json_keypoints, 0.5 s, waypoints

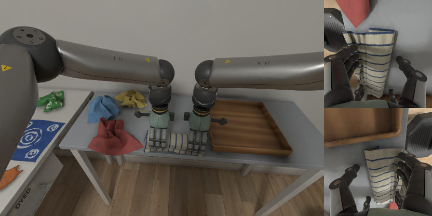R 565 -94 27, 0 0 -100, -100 6 0, 92, tips 0 -55 145, 23 55 147, 0 55 147, -23 55 147. L 568 53 26, 1 1 -100, 100 -6 1, 90, tips 0 54 145, 23 -54 147, 0 -54 147, -23 -54 147. Base. Camera 140 7 551, 75 7 -66, 9 -100 0
{"right": {"points": [565.3, -94.1, 147.1, 620.9, -97.5, 26.9, 508.6, -90.6, 27.4], "thumb": [0.0, -54.8, 145.1], "index": [23.0, 54.5, 146.9], "middle": [0.0, 55.4, 147.1], "ring": [-23.0, 54.9, 146.9]}, "left": {"points": [566.7, 52.4, 145.9, 622.5, 49.8, 26.3, 512.8, 56.5, 25.4], "thumb": [0.0, 53.6, 144.9], "index": [23.0, -54.4, 146.8], "middle": [0.0, -53.9, 146.6], "ring": [-23.0, -54.5, 146.7]}, "base": [0.0, 0.0, 0.000]}

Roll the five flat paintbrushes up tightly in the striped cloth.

{"right": {"points": [570.7, -92.6, 153.5, 611.1, -95.3, 32.7, 525.4, -90.0, 34.4], "thumb": [0.0, -42.1, 145.1], "index": [23.0, 41.4, 146.9], "middle": [0.0, 42.3, 147.0], "ring": [-23.0, 40.7, 146.9]}, "left": {"points": [576.0, 53.2, 152.5, 616.6, 50.7, 31.5, 529.7, 56.5, 33.6], "thumb": [0.0, 43.6, 144.9], "index": [23.0, -41.3, 146.8], "middle": [0.0, -41.1, 146.6], "ring": [-23.0, -40.9, 146.7]}}
